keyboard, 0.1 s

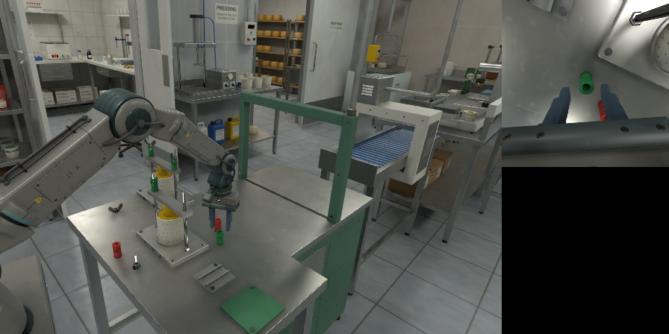R -74 592 887, 0 100 0, -97 0 26, 43. Base. Camera 663, 2 40 92, 100 -4 0

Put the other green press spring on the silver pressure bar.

> f5 w1
